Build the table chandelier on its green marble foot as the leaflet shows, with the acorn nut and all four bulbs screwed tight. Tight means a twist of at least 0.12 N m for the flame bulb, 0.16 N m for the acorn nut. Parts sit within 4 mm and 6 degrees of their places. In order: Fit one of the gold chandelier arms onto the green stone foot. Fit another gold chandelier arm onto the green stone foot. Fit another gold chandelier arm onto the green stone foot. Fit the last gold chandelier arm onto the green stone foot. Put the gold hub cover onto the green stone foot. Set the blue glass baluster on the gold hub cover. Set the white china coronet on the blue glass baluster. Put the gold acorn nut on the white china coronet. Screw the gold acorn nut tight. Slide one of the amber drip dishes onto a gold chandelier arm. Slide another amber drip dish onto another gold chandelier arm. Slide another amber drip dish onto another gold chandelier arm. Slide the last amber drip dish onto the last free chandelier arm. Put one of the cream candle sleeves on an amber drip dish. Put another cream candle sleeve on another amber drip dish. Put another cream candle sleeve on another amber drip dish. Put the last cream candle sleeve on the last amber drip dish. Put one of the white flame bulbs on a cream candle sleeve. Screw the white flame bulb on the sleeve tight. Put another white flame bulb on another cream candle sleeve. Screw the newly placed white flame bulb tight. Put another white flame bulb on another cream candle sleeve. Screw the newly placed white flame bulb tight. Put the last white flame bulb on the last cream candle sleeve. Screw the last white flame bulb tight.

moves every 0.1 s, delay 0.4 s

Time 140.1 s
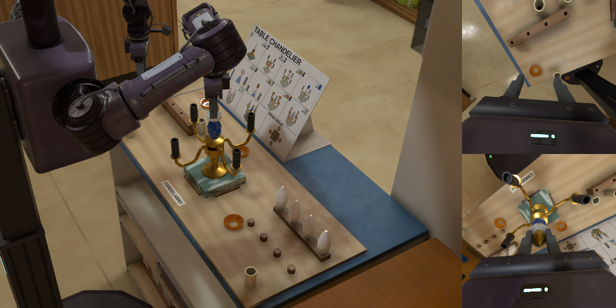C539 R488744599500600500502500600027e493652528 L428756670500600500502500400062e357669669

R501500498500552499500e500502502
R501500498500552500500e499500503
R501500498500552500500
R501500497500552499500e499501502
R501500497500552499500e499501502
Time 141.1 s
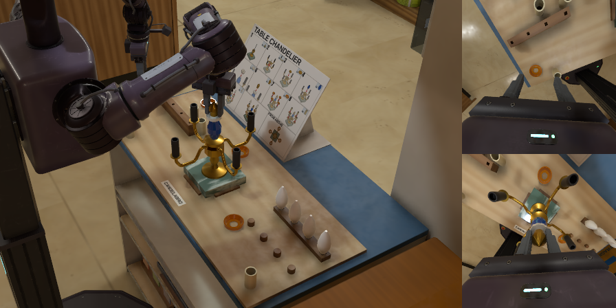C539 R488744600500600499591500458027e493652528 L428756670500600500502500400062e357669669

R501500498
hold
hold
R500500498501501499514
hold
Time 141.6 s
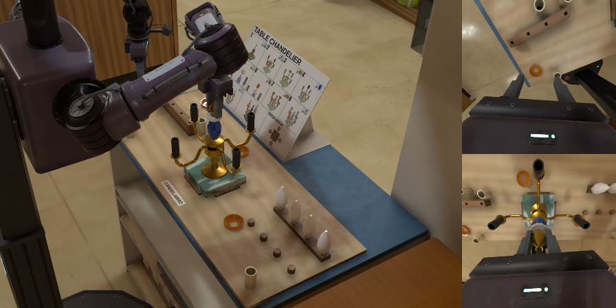C539 R488744600499600499558500418027e494654528 L428756670500600500502500400062e357669669

R500500498500501500500
hold
hold
R499499499
hold
hold
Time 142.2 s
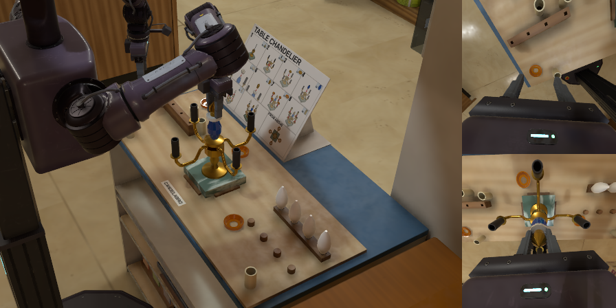C539 R489744599500600500557500418034e494654528 L428756670500600500502500400062e357669669

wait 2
R500488498 L495510499500500500515
R500476497e494485498 L490523500
R502467490e490473491 L484536501e494516501
R506463480e490471481 L480547502e491524501
R513469465e494473467 L479551502e492525500
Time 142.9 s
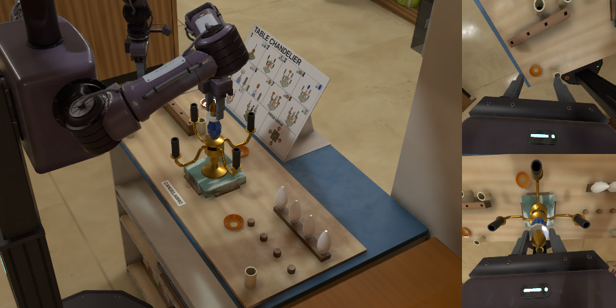C539 R489744599500600500556500417041e494654528 L428756670500600500502500400062e357669669

R519480452e499482457 L481548502e495520500
R522491445e504493452 L486537501e499514500
R523500442e505502452 L492524500e501510500
R522506443e503506453 L496512500
R521510444e501510455
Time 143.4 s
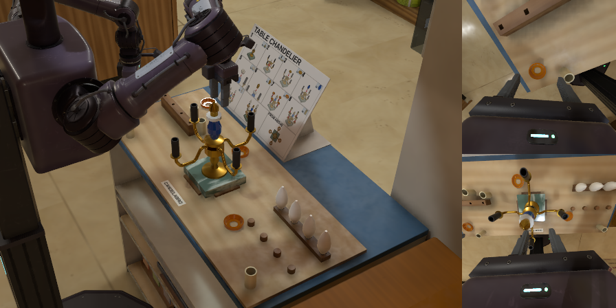C539 R493727588500600500556500417041e491641517 L419781672500600499503499400077e352679669

R521513445e499512456
R521516446e498515458
R520519446e496518460
R521522447e494519463
R520525449e495525465
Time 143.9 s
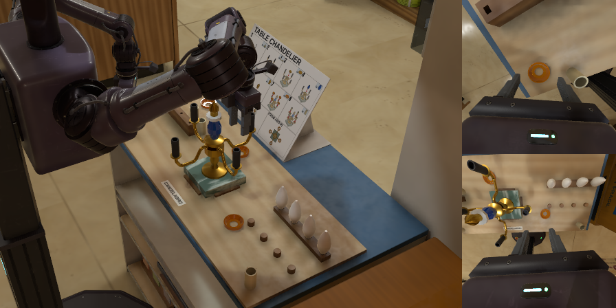C539 R507729558500600500556500417041e493642488 L416791672500600500503500400077e351684668

R519527451e494526467
R517531454
R514533462
R509528475500500499500e498521488
R504521487e501514496
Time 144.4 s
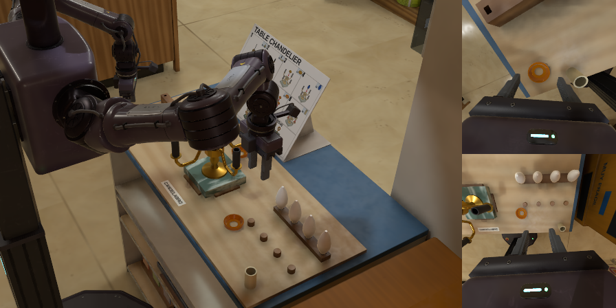C539 R519741529499600500556501417041e490653465 L416790672500600500503500400077e351684668

R501511495e502506500
Re502502502
hold
hold
hold
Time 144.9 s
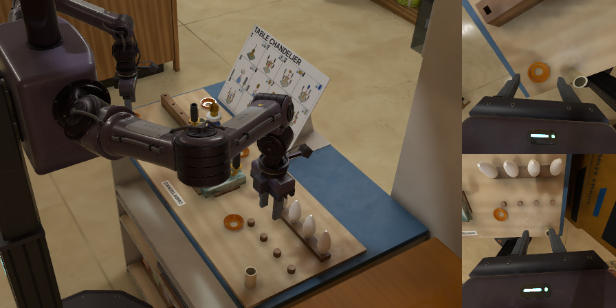C539 R525756514500600500556500417041e488665454 L416790672500600500502500400077e351684668

hold
R499499500
R499499501
hold
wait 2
L498509499
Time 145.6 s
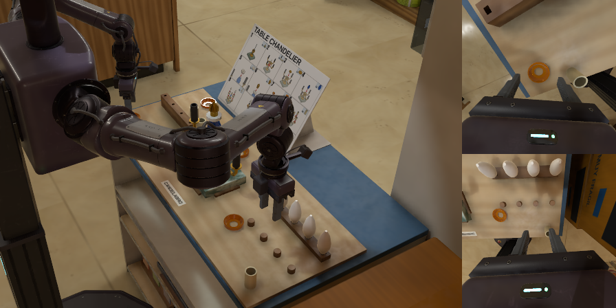C539 R525756514500600500556500417041e488666454 L416790672500600500502500400077e351684668

L498518500501501500500
L498519500
L499517500
L499514500
L499511500
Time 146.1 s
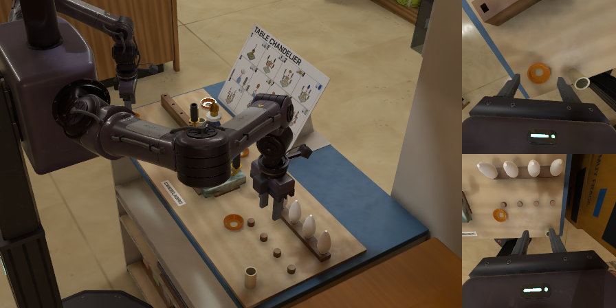C539 R525756515500600500556500417041e488666454 L415793672500600500502500400077e352684669

L499506499
hold
hold
L499499499500500500460
L499499499500500500460
